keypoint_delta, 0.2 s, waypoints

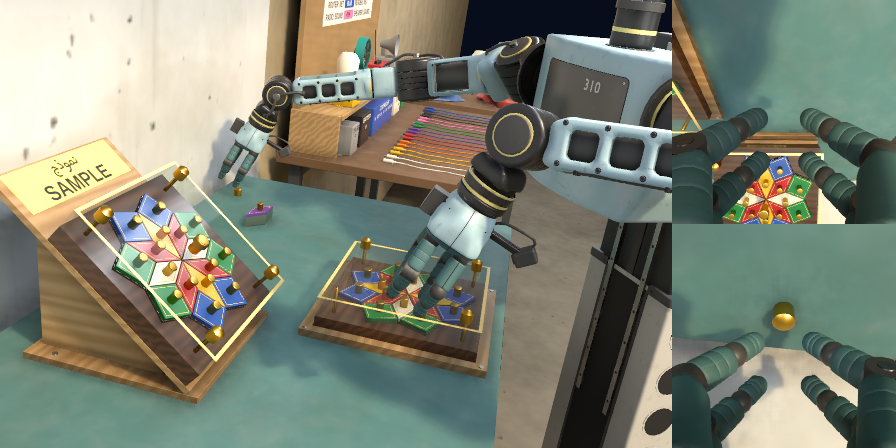R -191 474 1492, -42 91 4, -9 0 -100, 26, tips 19 -21 132, 19 21 131, -19 21 131, -19 -21 131. L 126 349 718, -41 91 11, -26 0 -97, 22, tips 19 19 131, 19 -19 131, -19 -19 131, -19 19 131. Base. Camera 522, 4 36 93, 99 -10 0

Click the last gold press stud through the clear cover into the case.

R501514500499500505498500496t500500500i500501501m500500500r500500500 L500500499501500505499500497i500500500m500500500r500499500 B500500500
